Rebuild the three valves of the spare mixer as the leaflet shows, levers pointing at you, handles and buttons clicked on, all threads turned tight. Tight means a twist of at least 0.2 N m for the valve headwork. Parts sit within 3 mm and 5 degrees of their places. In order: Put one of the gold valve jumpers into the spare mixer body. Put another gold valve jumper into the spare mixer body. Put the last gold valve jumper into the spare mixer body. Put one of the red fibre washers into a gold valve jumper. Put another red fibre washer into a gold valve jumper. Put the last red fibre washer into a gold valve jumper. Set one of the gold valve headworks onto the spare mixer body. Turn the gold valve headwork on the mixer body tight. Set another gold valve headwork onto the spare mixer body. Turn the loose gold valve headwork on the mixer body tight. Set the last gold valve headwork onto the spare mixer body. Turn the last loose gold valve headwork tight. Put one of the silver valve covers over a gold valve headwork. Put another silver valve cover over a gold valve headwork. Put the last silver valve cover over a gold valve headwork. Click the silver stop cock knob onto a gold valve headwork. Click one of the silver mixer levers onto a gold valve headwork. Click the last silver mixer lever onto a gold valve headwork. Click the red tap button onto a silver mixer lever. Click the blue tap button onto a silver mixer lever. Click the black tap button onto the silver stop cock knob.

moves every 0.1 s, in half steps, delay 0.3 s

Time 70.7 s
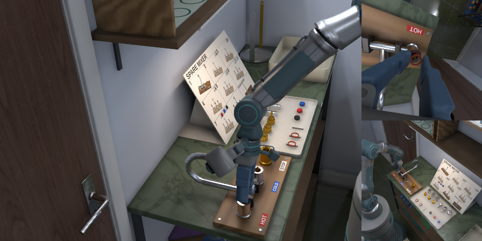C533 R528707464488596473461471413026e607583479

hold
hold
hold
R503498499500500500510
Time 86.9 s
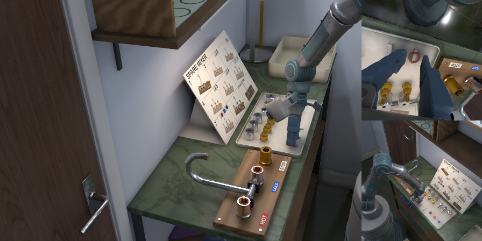C533 R581724546489596476460474412036e622585516

R502500501
hold
hold
R501498498
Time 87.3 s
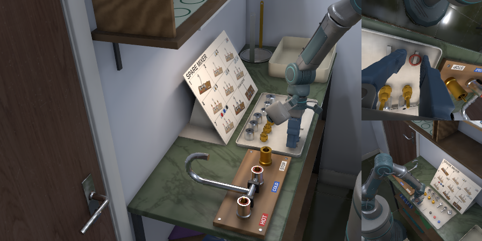C533 R581726546489597476460474412036e620586518

hold
hold
R499498497
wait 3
R501498498500500500465
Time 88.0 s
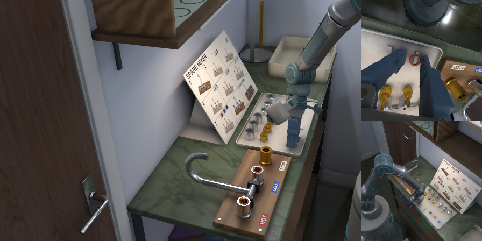C533 R581726546489597476460474412036e621586518

hold
hold
hold
hold
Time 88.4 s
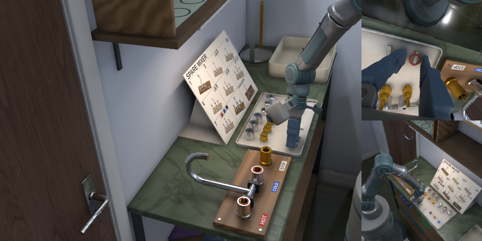C533 R581726546489597476460474412030e620586518

hold
R499488497
R495476493
R476460481
R456450467
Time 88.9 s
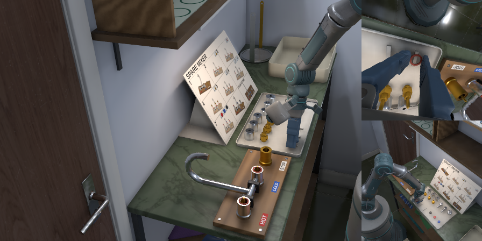C533 R581726546490597476460474412027e620586518

R435442452
R419438442
R412436438
R413440437499500502500
